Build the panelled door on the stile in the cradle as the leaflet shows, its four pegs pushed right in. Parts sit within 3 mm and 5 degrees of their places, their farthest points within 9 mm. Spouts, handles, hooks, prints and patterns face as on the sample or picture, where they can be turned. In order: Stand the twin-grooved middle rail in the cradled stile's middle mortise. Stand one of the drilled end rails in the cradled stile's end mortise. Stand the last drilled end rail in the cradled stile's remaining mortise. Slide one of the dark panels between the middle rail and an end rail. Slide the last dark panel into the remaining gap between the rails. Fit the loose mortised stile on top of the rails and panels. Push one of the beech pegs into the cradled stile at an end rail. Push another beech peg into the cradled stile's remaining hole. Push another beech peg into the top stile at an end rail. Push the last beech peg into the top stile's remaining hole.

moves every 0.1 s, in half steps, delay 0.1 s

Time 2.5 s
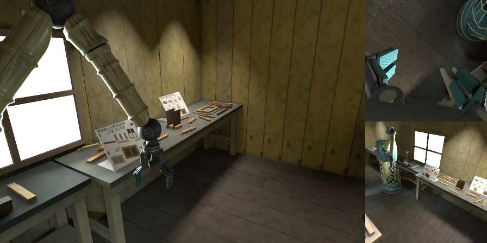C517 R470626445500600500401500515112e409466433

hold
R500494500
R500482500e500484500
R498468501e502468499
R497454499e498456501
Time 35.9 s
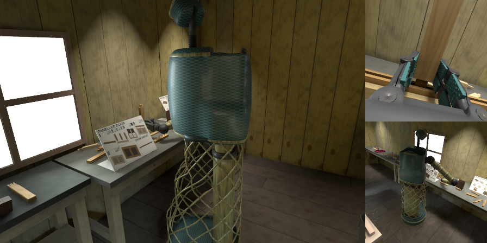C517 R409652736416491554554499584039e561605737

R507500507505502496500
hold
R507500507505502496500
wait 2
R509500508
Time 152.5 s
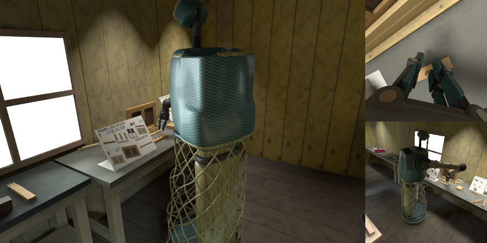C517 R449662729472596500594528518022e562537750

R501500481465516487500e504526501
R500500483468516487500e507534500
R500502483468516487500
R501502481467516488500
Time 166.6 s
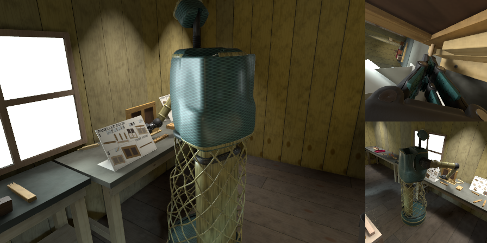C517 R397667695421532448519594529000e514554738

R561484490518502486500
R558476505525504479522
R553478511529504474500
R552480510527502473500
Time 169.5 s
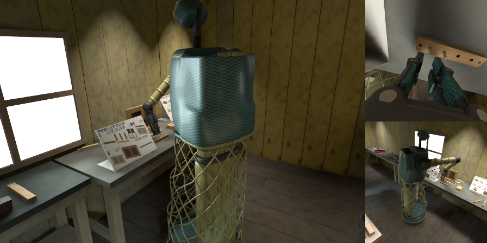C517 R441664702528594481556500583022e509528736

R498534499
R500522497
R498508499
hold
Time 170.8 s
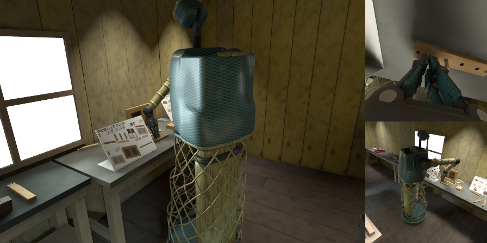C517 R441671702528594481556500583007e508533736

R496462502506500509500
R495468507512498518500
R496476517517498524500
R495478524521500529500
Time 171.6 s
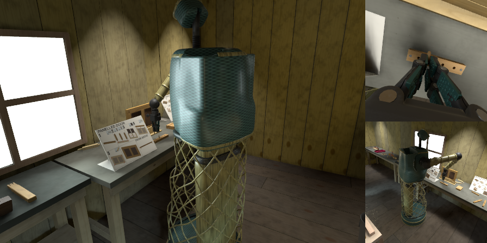C517 R440659711496600503555500584007e515511736

R512452560521500532500
R512448563521500532500
R512444565521500532500
R513444568521500532500
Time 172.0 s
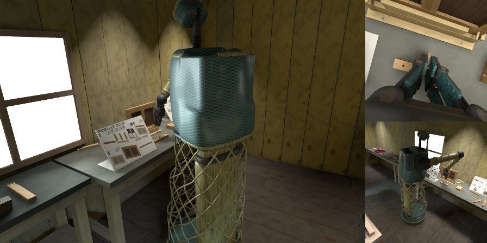C517 R442648724472594518555500583007e528501738

R512446570521500532500
R510448569523500533500
R507448566523500533500
R506452561523500533500
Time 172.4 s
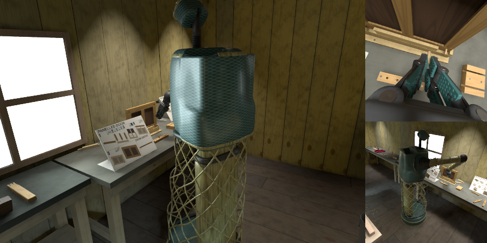C517 R445636738451581532555500583007e555507745

R504456557523500533500
R502460553523500533500
R500464549523500533500
R499466546523500533500
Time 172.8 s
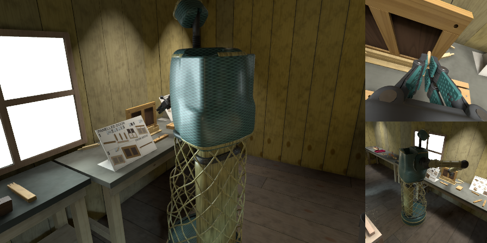C517 R446626750434561543555500583007e578520748

R498470540521500532500
R497476535519500528500
R499484526515500520500
R498490516511500513500
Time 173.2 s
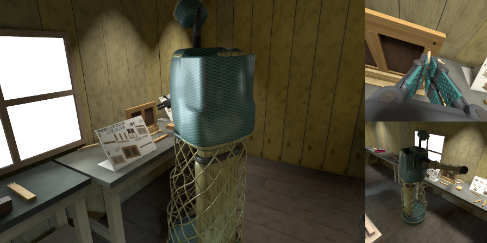C517 R445620758423539550555501583007e591535747

R497494508505500506500
hold
hold
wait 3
R497500500
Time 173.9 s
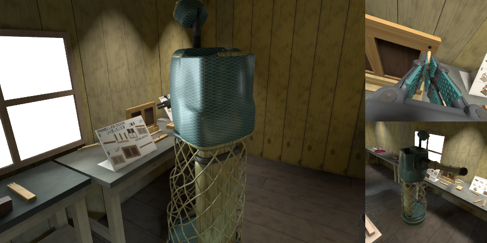C517 R445619760422534552555500584007e594540747

hold
hold
hold
R492496504
R484496508
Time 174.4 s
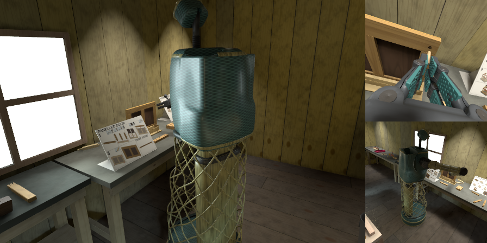C517 R445619760422535552555500584007e594540747

R481496509
R483498510
R483496510498500496500
R483496510496500495500
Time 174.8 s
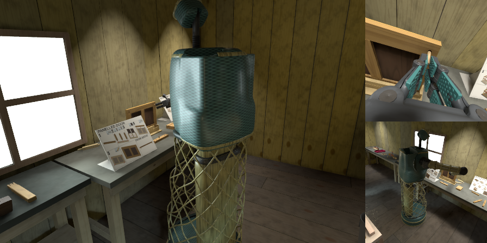C517 R441618762422534552555500584007e591539747

R479496512496500495500
R478498514498500496500
R477498515500500497500
R474500516500500497500
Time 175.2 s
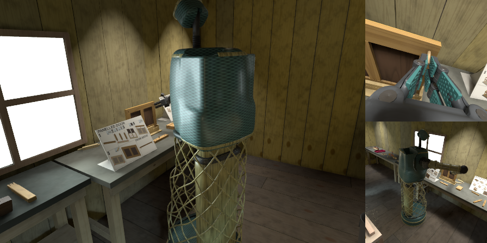C517 R438617765423539551555500584007e586536748

R470502518
R470502518
R477502515
hold
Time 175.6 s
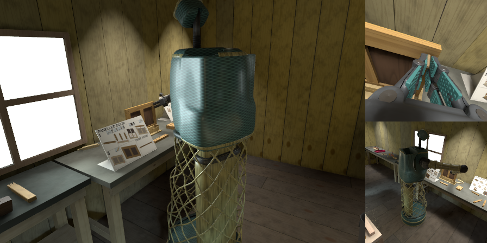C517 R435617767423539551555500584008e583535748

hold
hold
R494500501
R500500497498500499510
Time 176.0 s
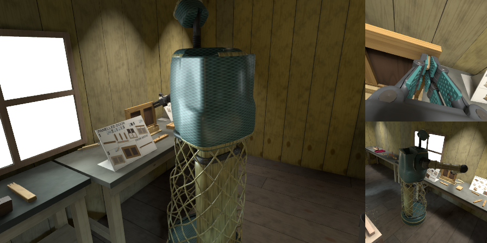C517 R434617767423540550555500584007e582535749

R500500497498500499508
hold
hold
R501500498
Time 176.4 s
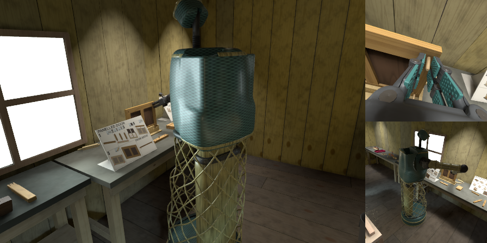C517 R435617767423540550555500584016e582534749

R509500494
R519500487
R531500478
R537500472502500501500
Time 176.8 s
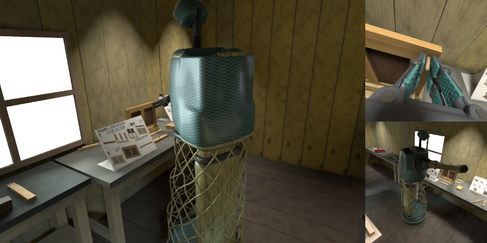C517 R437617765424540550555500584015e584534748

R532500476
R523502485
R510502493
R502500497
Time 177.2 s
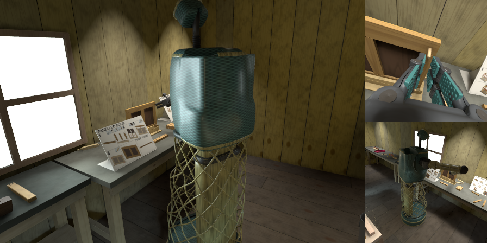C517 R444618761423539551555500583015e591535747

hold
R498500499500500500485
hold
hold
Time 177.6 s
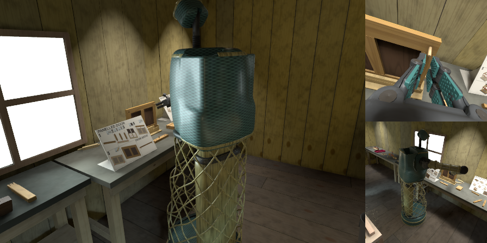C517 R444618761423540551555500584007e592535747

hold
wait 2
R492500504
R486500510
R482500512
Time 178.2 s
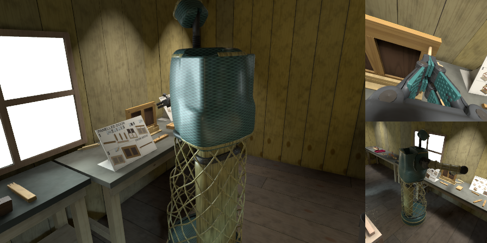C517 R443618761423539551555500584000e591535747

R481500509
R481498509
R482498512
R478500517
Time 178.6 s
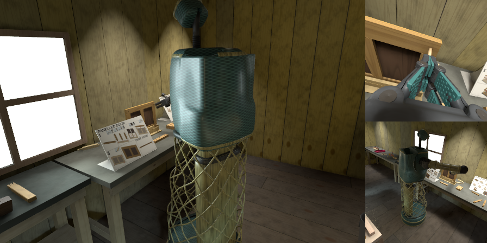C517 R440618763423539550555500584000e588535748

R476504517
R472504519
R468504521
R464504523
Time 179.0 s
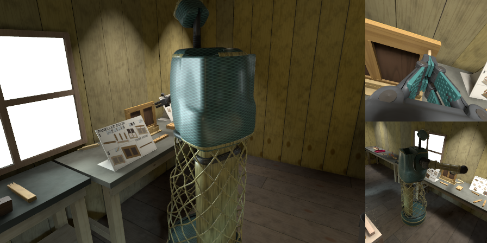C517 R439617764423538551555500584000e587536748

R460506525
R460506525
hold
hold
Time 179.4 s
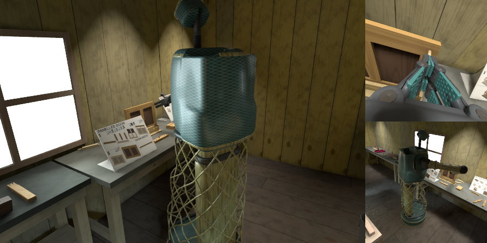C517 R438617764423538551555500583000e586536748

hold
R474506519
R484506513
R490506510
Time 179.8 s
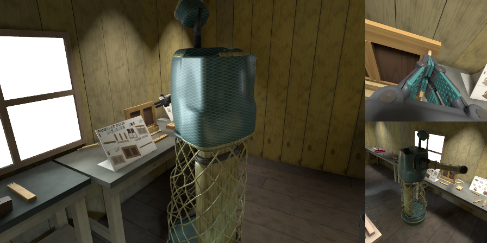C517 R438617764423538551555500583000e586536748

R492506511
R484506516
R480506518
R479504519
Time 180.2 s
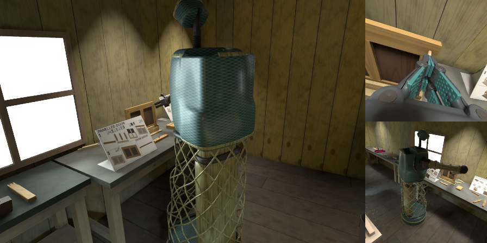C517 R438617764423539550555500584000e586536748

R476504520
R475506521
R472506522
R472506522
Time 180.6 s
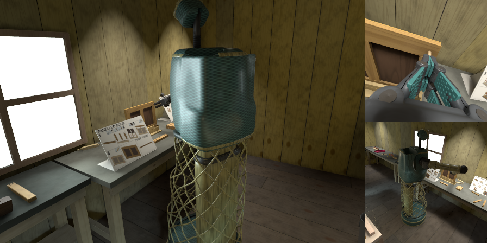C517 R438618765423538550554500584000e586536748

hold
R473504520498500496500
hold
hold
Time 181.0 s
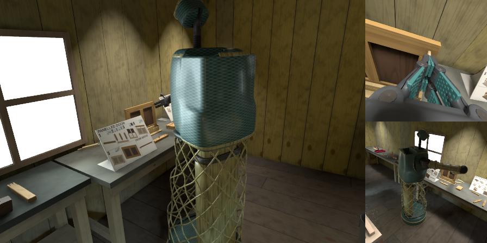C517 R438618765423538550555500584000e585536748

R469506522
R465506524
R461506527
R459506527
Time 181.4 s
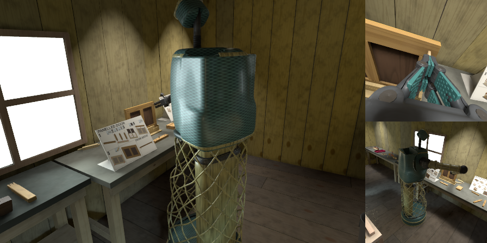C517 R437618766423538550554500584000e585537748

R460506528
hold
hold
R470504518
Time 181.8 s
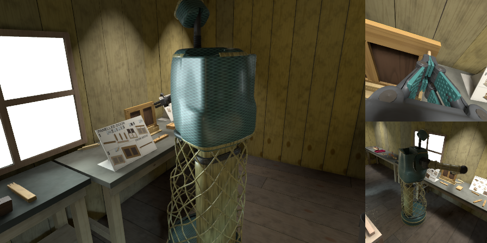C517 R437618766422538550554500584000e585537748

R479504512
R481502509
R481502509
R474504513
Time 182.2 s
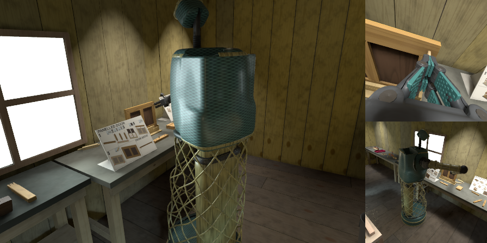C517 R437618765423539551555500584000e585536748

R466504517
R463504520
R462504522
R464504523
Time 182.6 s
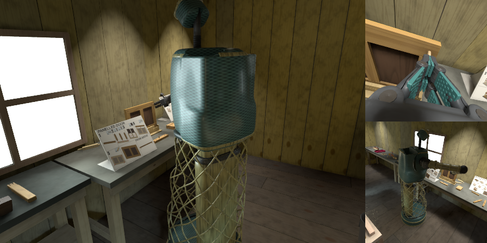C517 R437618766423539550555500584000e585536748

hold
hold
R478504514
R492502504e490486500
R502502497
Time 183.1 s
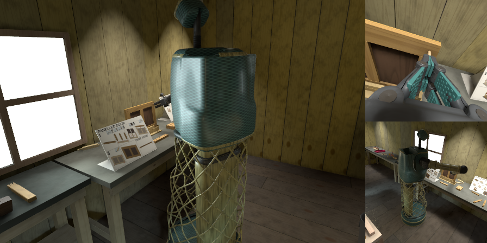C517 R437618765423539550555500584000e585536748

R512502486
R525504479
R537506470498500499500
R532522459489506495500
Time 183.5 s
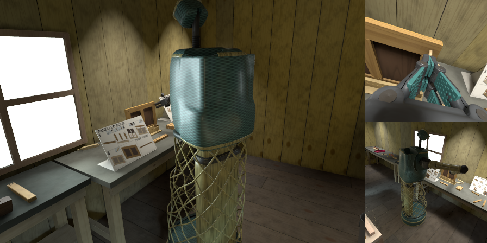C517 R440618762423540550554500584000e588535748

R513540448477512491522
R498550444471514489500
R495550445468514487500
R498546447469516485500
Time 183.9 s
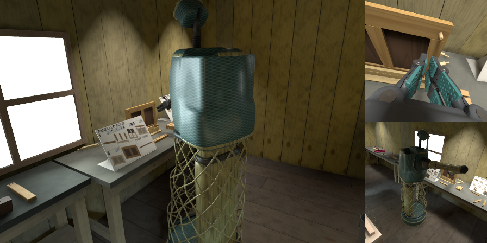C517 R445626753429551549560509579018e586535748

R498540452469516485500
R497536456468514487500
R497534463468514487500
R500532466468516487500
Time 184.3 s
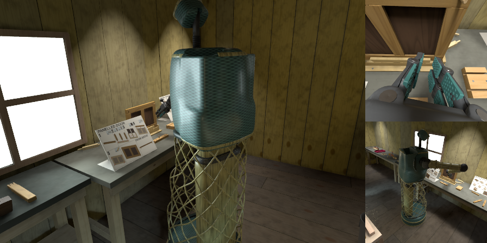C517 R444635742440568542570520568022e577533749

R500528468468516487500
R501526471468514487500
R500524473468514487500
R499522474468516487500
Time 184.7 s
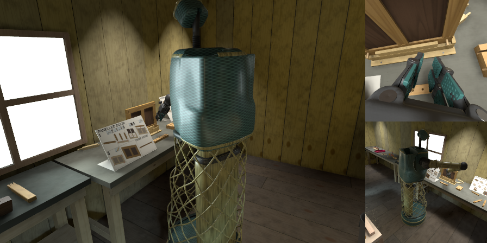C517 R444642735451582530580528554022e569529749

R499520474468516487500
R499520474468514487500
R499520477468514487500
R500520476468514487500
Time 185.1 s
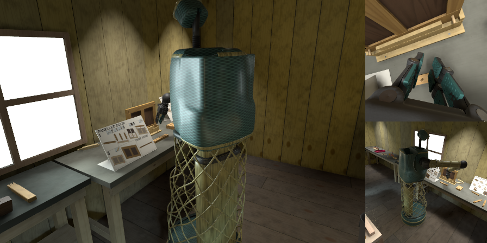C517 R444646730462591514588531537022e562526749

R501520478468514487500
R501518478468514487500
R499518477468516487500
R499518477466516488500
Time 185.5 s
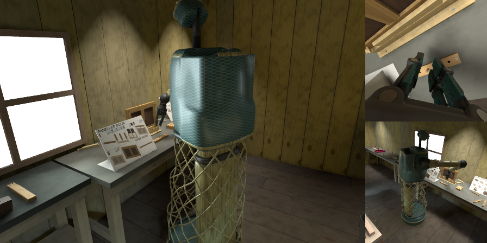C517 R444651725472596494594529520022e557527749

R501518478466514488500
R502518477468514487500
R500518476469514488500
R499518477469514488500
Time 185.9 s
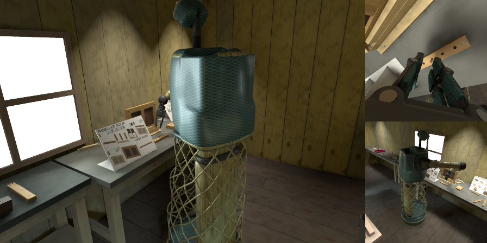C517 R444655720479594474597523503022e557535749

R500518480468516487500
R498518479467516488500
R499518477468514490500
R500516480471512489500
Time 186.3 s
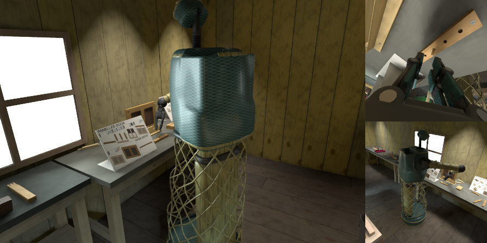C517 R444659715483587454598512487022e557546749

R500512483475512490500
R500510486481510492500
R499506492488506496500
R499504494494502498500
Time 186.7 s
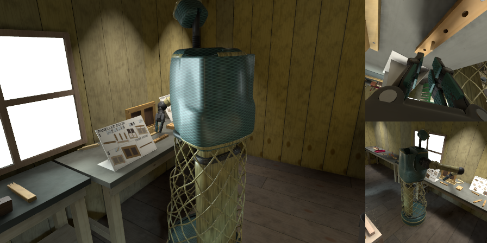C517 R444661712485578440597501477022e556555748

hold
R500500500
hold
hold
hold
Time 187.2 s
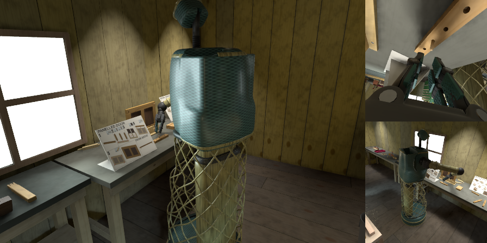C517 R444662711485577438597500476022e556556748

hold
R503500500
hold
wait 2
R500516500
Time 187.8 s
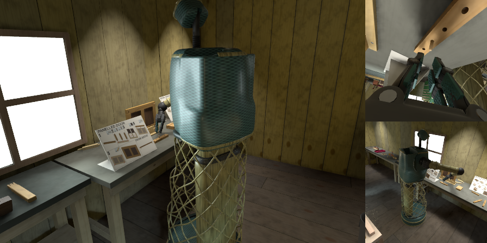C517 R445662711485577438597500476022e557556748

R502532501
R502540501
R500534503
R500520500
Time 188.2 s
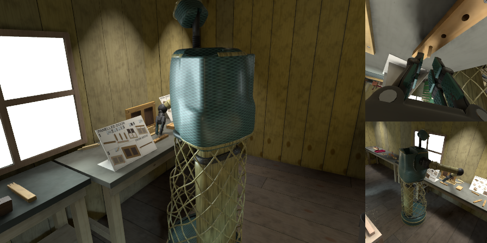C517 R445668712485577438597500476022e555560748

R498508499
hold
hold
R501500498500500500478
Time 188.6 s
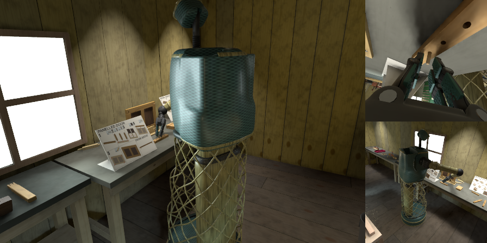C517 R445670712485577438597500476022e555561747

hold
R500500500
hold
hold
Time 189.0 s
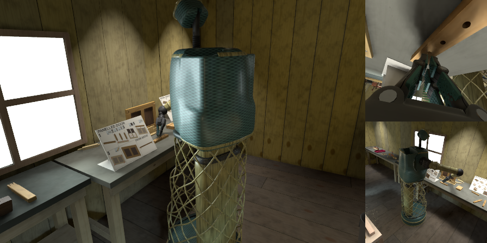C517 R445671712485577438597500476007e555561747

hold
R498484499
R500466497502500501500
R492454494508496503500
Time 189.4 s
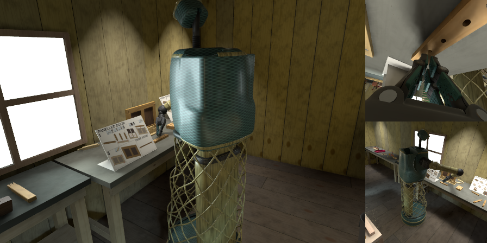C517 R445668712485577438597500476007e555561747

R484448488515490506500
R476446483521486508500
R470446481527482510500e476440503
R470446481529480511500e473434500
